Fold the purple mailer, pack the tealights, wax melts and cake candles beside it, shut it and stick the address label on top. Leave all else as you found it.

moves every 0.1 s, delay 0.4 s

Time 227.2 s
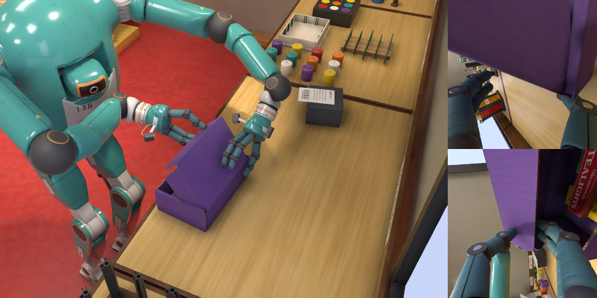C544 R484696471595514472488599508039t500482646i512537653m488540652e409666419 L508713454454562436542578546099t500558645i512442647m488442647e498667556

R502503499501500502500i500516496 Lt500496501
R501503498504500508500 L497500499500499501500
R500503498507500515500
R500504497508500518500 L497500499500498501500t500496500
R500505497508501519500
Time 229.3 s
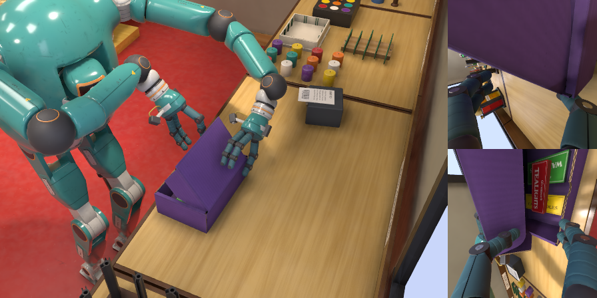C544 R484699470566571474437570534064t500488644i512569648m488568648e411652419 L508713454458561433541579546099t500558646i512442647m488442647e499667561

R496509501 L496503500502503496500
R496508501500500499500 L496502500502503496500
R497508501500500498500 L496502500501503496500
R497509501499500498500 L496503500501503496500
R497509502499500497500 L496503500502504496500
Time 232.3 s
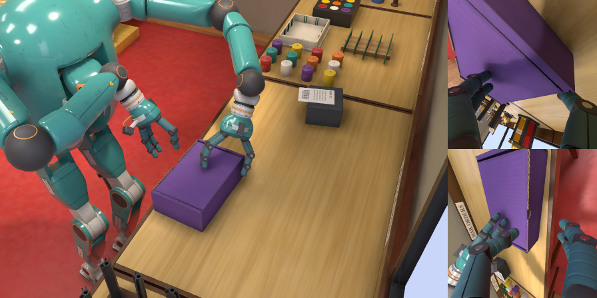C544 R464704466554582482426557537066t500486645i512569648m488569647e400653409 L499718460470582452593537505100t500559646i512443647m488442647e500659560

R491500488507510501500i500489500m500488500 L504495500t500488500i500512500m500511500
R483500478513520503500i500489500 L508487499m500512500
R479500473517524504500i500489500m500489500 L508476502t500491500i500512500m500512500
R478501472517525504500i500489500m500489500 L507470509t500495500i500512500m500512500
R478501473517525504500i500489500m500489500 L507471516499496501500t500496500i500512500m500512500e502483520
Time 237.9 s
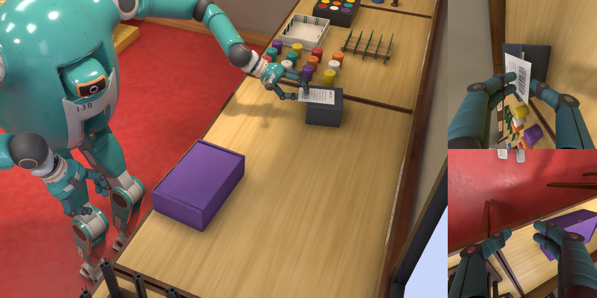C544 R423705419532592524549463579036t500473646i512526647m488526647e331644397 L562717541585550484451587509017t500518645i512484646m488484647e481681618

Lt500496500i500505500m500505500
Lt500496501i500505500m500505500
Lt500496501i500505500m500505500
Lt500496500i500501500m500501500
Lt500498499i500502499m500502499
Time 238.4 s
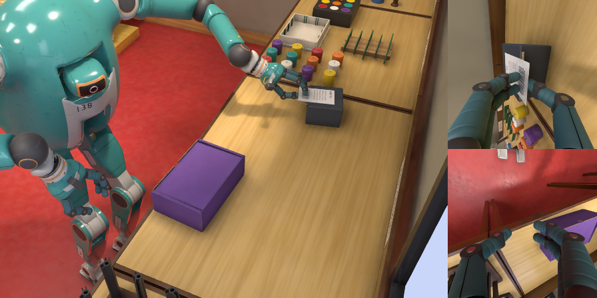C544 R423705419532592524549463579036t500473646i512526647m488526647e331644397 L562717541585550484451587509004t500512645i512490647m488491647e481680618

Lt500495497i500505497m500505497
Lt500493496i500508496m500508496
Lt500492496
hold
hold
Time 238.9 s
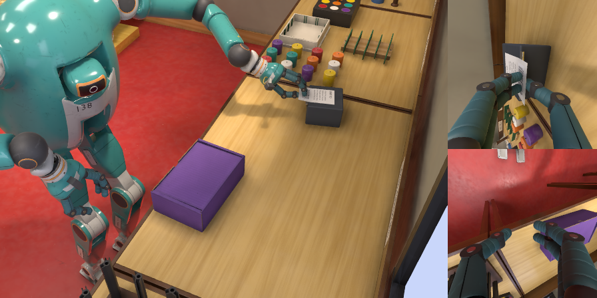C544 R423705419532592524549463579036t500473646i512526647m488526647e331644397 L562717541585550484451587509000t500510646i512492647m488493647e481680618

L499495500
L498489500
L497485500
L496482501e503486504
L495478501
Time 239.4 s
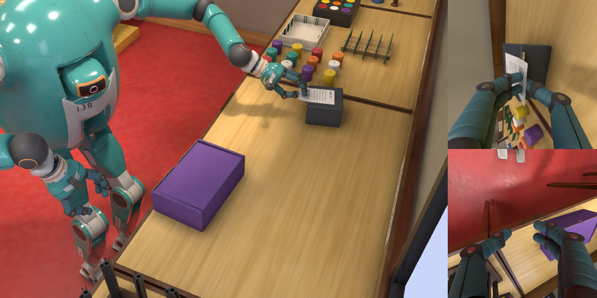C544 R423705419532592524549463579036t500473646i512526647m488526647e331644397 L562717541585550484451587509000t500509645i512493646m488494646e481680618

L494476501
L494473501500500499500
L493473501499500497500
L492473500499500494500
L490474498498502492500
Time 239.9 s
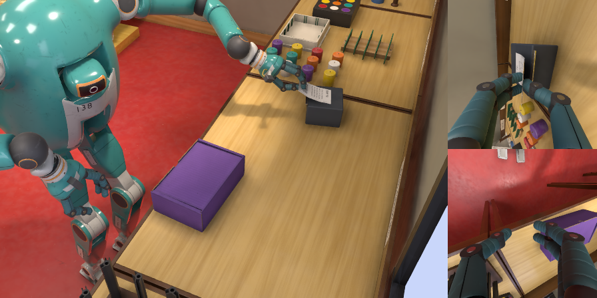C544 R423705419532592524549463579036t500473646i512526647m488526647e331644397 L560707542585550484451587509000t500508644i512494646m488494646e482673620

L485479493498506492500e495488509
L479487485499511494500
L472494477500516497500
L467499471500520499500
L466500469500521500500
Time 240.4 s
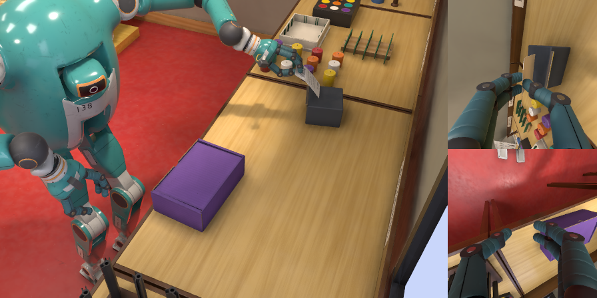C544 R423705419532592524549463579036t500473646i512526647m488526647e331644397 L555692541589541481460591508000t500508644i512494646m488494646e480667624

L465501468500521501500e498490504
L465501468500522501500
L466501468500522500500
L467502468500522500500
L467502467500522500500
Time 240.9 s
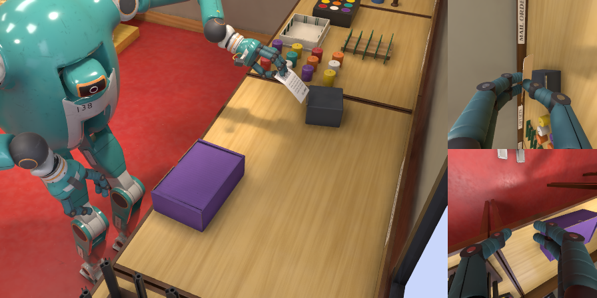C544 R423705419532592524549463579036t500473646i512526647m488526647e331644397 L538690527580537453468593519000t500508644i512494646m488494646e478662628

L470502468500522500500
L472502468500522501500
L474503467500521501500
L476503467500521500500
L479504466500522500500
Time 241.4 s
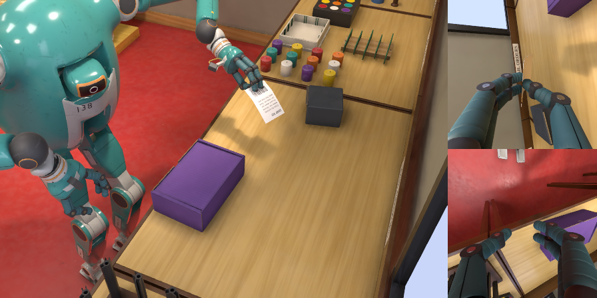C544 R423705419532592524549463579036t500473646i512526647m488526647e331644397 L519691508554537425479593530000t500508644i512494646m488494646e480662626

L481504467500521501500
L486503474501517501500
L489503480501514500500
L490503482500512500500
L490503482500511500500
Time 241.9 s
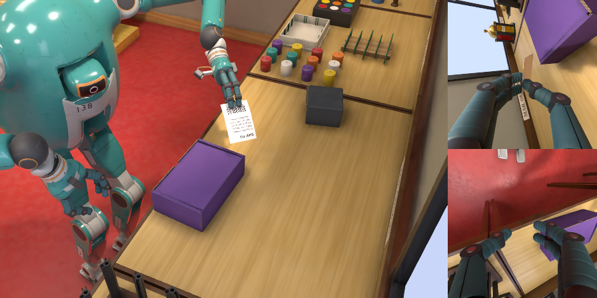C544 R423705419532592524549463579036t500473646i512526647m488526647e331644397 L504692490520537409492593536000t500508644i512494646m488494646e488658615

L492503484500509500500
L494502486500508500500
L494502488501508500500
L494502488501507500500
L494503488501508501500e504485476
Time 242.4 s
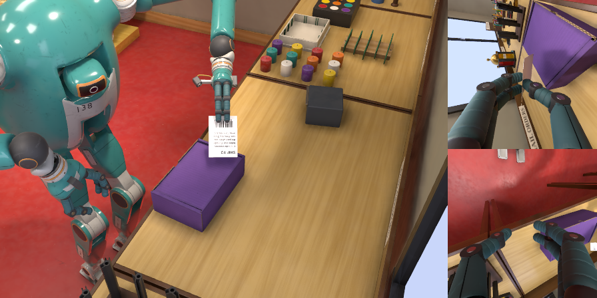C544 R423705419532592524549463579036t500473646i512526647m488526647e331644397 L498693478498537407501593537000t500508644i512494646m488494646e495645602

L491504481500512501500e505485464
L487504471500517500500
L484506465501520500500
L484505464501521500500
L488504475500515500500
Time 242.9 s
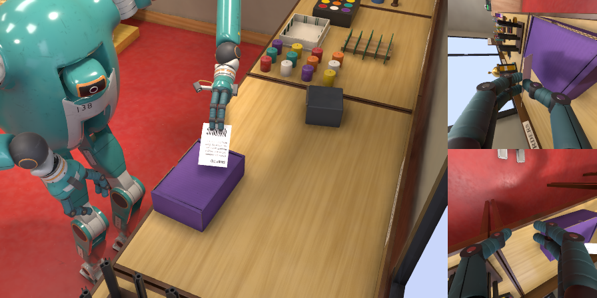C544 R423705419532592524549463579036t500473646i512526647m488526647e331644397 L494694471483537409506593536000t500508644i512494646m488494646e498631585

L495501490
hold
L500499501
hold
L499505499501500499500
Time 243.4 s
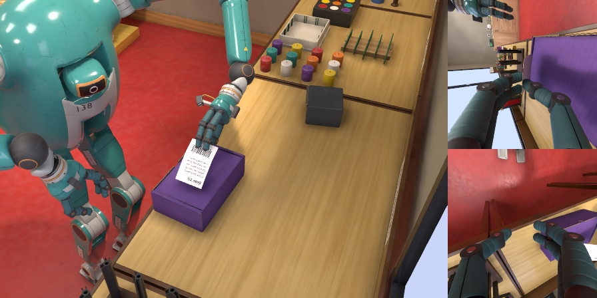C544 R423705419532592524549463579036t500473646i512526647m488526647e331644397 L486697456455537419518593533000t500508644i512494646m488494646e498628561

L499512499503500498500
L500515501505500497500
L501514502506499497500
L502512503508499496500
L502513505511500494500
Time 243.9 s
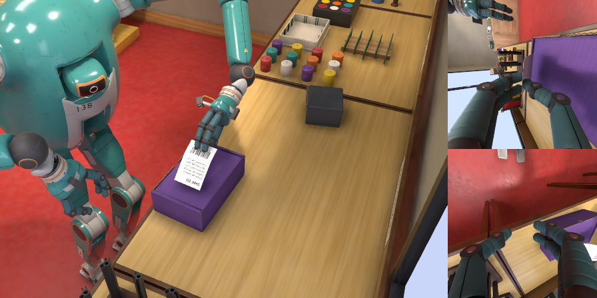C544 R423705419532592524549463579036t500473646i512526647m488526647e331644397 L485698456456538419519592534000t500508644i512494646m488494646e498629560

L502511506513500493500
L503510505514500493500e490480484
L503506503510500495500e493487489
Le497495495
hold
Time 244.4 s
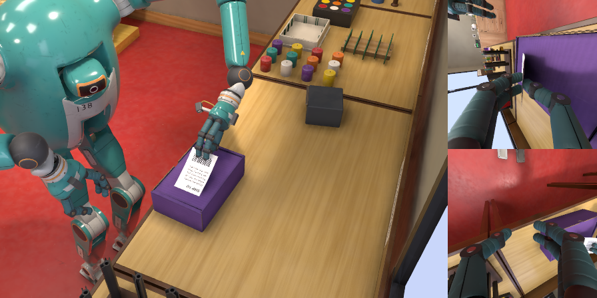C544 R423705419532592524549463579036t500473646i512526647m488526647e331644397 L486706458460554426526584548000t500508644i512494646m488494646e495622554

Lt500495498i500507497m500507497
Lt500496498i500506497m500506497
L500497501502500499500t500498499i500503499m500503499
L500493501505500498500t500500499i500499500m500499500e493486496
L500492501508500496500t500501500i500498500m500498500e488480489
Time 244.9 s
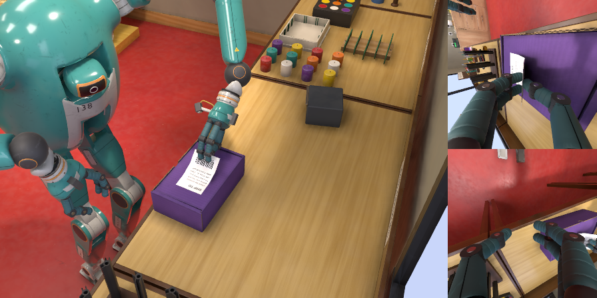C544 R423705419532592524549463579036t500473646i512526647m488526647e331644397 L487708459464564433531576557000t500508644i512494646m488494646e493619551

L500495501512500494500t500503500i500496500m500496500e483477481
L501497501515500492500t500504500i500495500m500495500e479476476
L501498501516500491500t500511500i500489500m500489500
L500502500516500492500t500521500i500482500m500482500e473482467
L500502498516500492500t500530500i500478501m500479501e476489470
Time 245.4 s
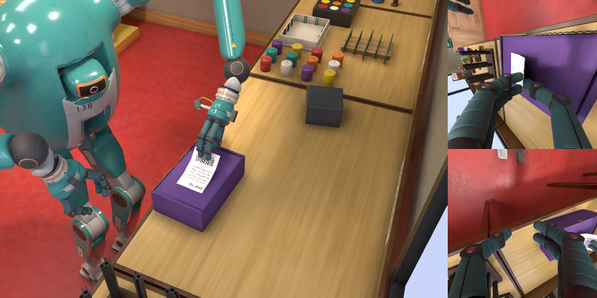C544 R423705419532592524549463579036t500473646i512526647m488526647e331644397 L487706460467572439534570563000t500509644i512493646m488493646e488612546

L499505497517500491500t500529499i500481501m500481501e480496473
L499504496516500491500t500523498m500488500e482499475
L498504495516500492500t500514498e480503471
L497505494517500492500t500506499e478505471
L497502493515500491500t500501500e477506471
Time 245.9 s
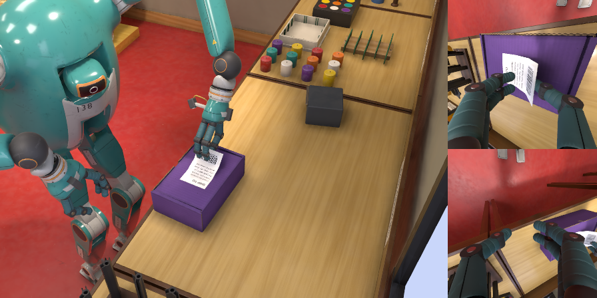C544 R423705419532592524549463579036t500473646i512526647m488526647e331644397 L488707460480591464544541580043t500534645i512473647m488474647e475604531

L497505495514499492500t500496501e483511475
L499506497512500494500t500493502e486511481
L500506499509500496500t500492502e490510486
L500507500505500497500t500492501e498509492
L500508500t500492501e505507499
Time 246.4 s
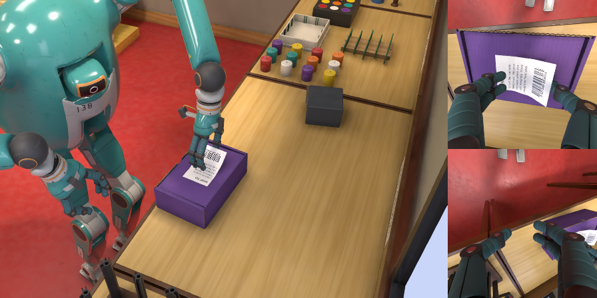C544 R423705419532592524549463579036t500473646i512526647m488526647e331644397 L487709458496600492548509587068t500550643i512465647m488465646e464607516

L499507500t500492501
L500504500
L500502500t500497500
Lt500497499i500503499m500503500
Lt500494499i500506499m500505500
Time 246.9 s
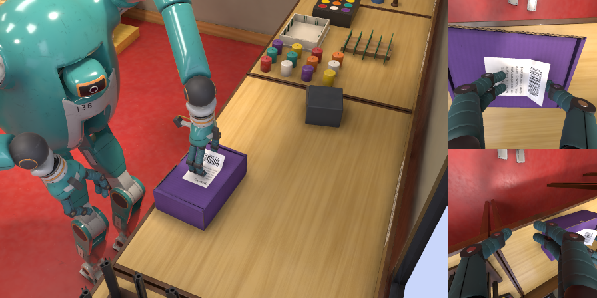C544 R423705419532592524549463579036t500473646i512526647m488526647e331644397 L487713458502600504548496588058t500540645i512465647m488465646e463611513

Lt500495499i500505499
Lt500496500
L501499500e506502503
L504495501500501501500t500498500e509500508
L509494509t500500501i500496500m500498500e512497512
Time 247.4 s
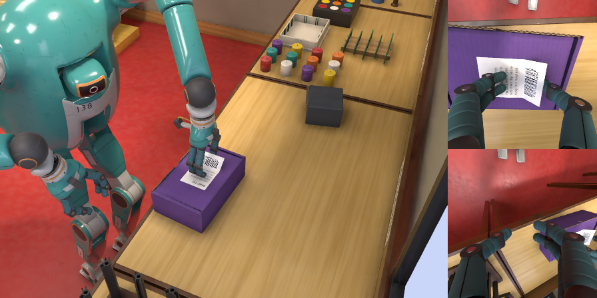C544 R423705419532592524549463579036t500473646i512526647m488526647e331644397 L487713458502600503548496588052t500536645i512468646m488466646e463611513

L513495519500501500500t500503500i500495500m500496500e518494521
L514500526t500504500e523496526
L515502527t500502500i500497501e523498527
L510506520i500499501e518503519
L504508508e510506508
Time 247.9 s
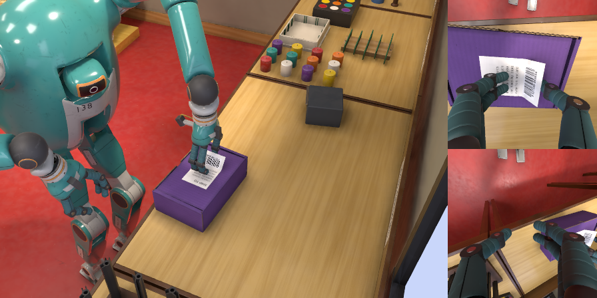C544 R423705419532592524549462579036t500473646i512526647m488526647e331644397 L489711461502600503549496587048t500534645i512469646m488468646e469610518

L501506501e504505501
L500503500e502503500
L500499499e502502501
L498493497m500498501e503501503
L493491486e498502496
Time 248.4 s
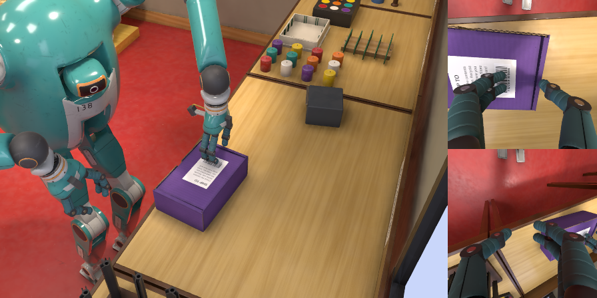C544 R423705419532592524549463579036t500473646i512526647m488526647e331644397 L495713470502600503549497587053t500536646i512465647m488466646e477611527

L486493474e491506484
L482498466499500500500
L482503465497500501500m500501500
L486509476
L493511488498500501500
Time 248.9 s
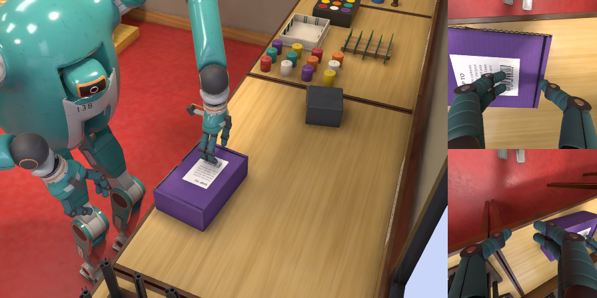C544 R423705419532592524549463579036t500473646i512526647m488526647e331644397 L493711466502600503549496587054t500536646i512465647m488465647e476613524

L498509496
hold
hold
L501504500501500500500m500498501
hold
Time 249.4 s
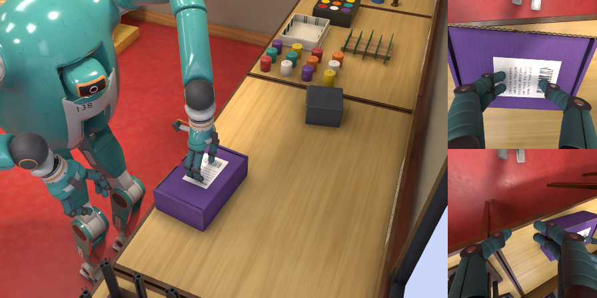C544 R423705419532592524549463579036t500473646i512526647m488526647e331644397 L485714453500600500549500587054t500536646i512465647m488466646e473618517

Li500499500
Lm500497501
L500497501m500496501
L500487503
L499480510499500500500m500498500
R500499500 L496479521496500500500m500501500
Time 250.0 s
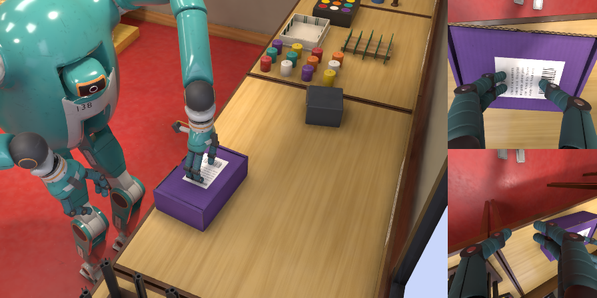C544 R423705419532592524549463579036t500473646i512526647m488526647e331644397 L485714453500600499549501587053t500536646i512466647m488467646e473618517

L495482531494500500500
L494483537493501500500
L493484539493501500500
L492484539493500500500
L492484539493500500500
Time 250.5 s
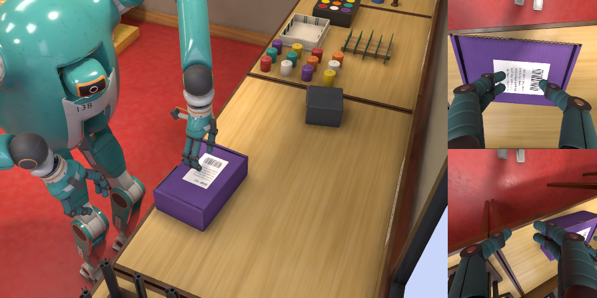C544 R423705419532592524549462579036t500473646i512526647m488526647e331644397 L484705462500600494549505587055t500536646i512465647m488464647e475606527

L493484540493501500500
L493484540493501501500e501485553
L493485538493501501500e505494558
L495490527495500500500e505501543
L497496511e502501518
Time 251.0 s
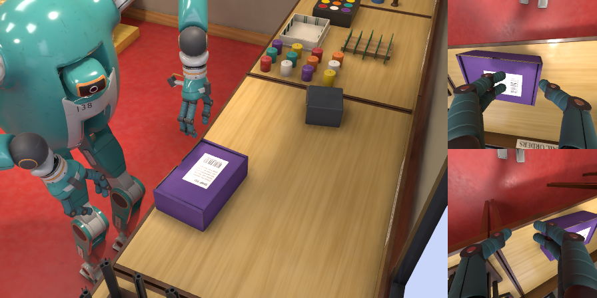C544 R423705419532592524549462579036t500473646i512526647m488526647e331644397 L481696483501598480550517585054t500536646i512465647m488465647e475591552

Le501501502
hold
hold
L501499500
hold
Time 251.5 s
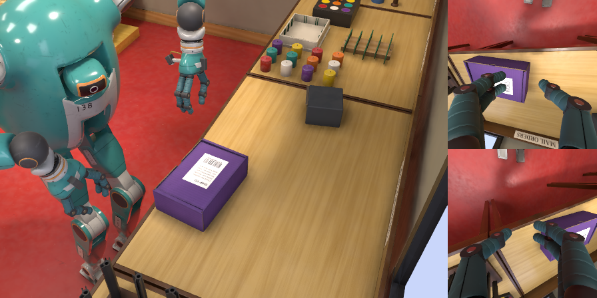C544 R423705419532592524549463579036t500473646i512526647m488526647e331644397 L479691494500596472550524583054t500536646i512465647m488465647e477589570

hold
hold
hold
hold
hold
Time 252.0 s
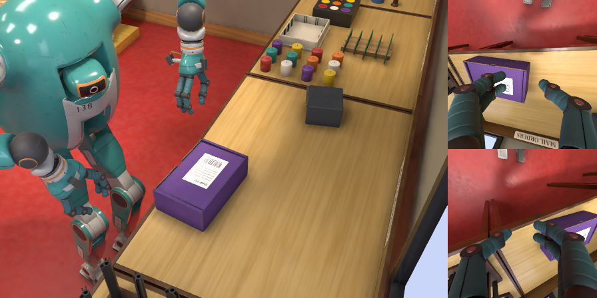C544 R423705419532592524549463579036t500473646i512526647m488526647e331644397 L479691494500596473550523583054t500536646i512465647m488465647e477590570

hold
hold
hold
hold
hold
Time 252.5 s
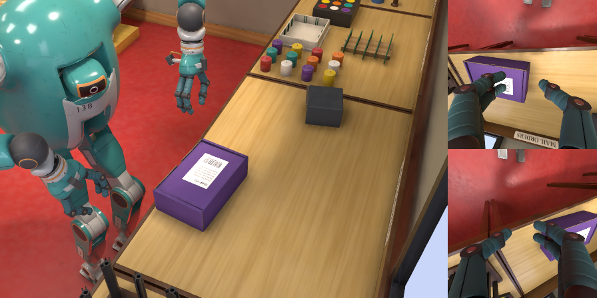C544 R423705419532592524549463579036t500473646i512526647m488526647e331644397 L479691494500596473550523583054t500536646i512465647m488465647e477590570

done
